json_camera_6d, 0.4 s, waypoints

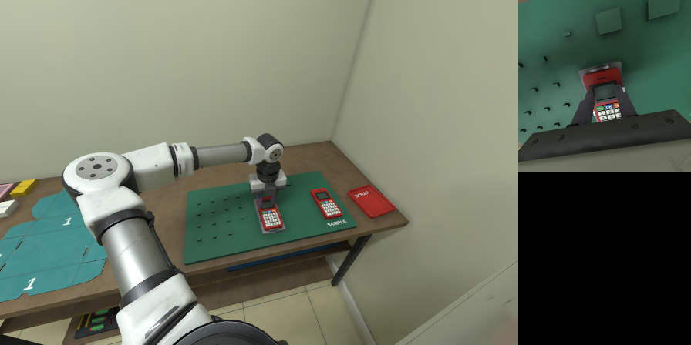R 26 103 679, 0 76 66, 97 -15 17, 37. Base. Camera 569, 0 -76 -65
{"arm": {"position": [0.026, 0.103, 0.679], "rotation": [-0.225, -0.638, 0.736, 0.974, -0.147, 0.171], "gripper": 0.037}, "base": [0.000, 0.000, 0.000]}

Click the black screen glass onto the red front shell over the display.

{"arm": {"position": [0.027, 0.103, 0.679], "rotation": [-0.225, -0.635, 0.739, 0.974, -0.145, 0.172], "gripper": 0.037}, "base": [0.000, 0.000, 0.000]}
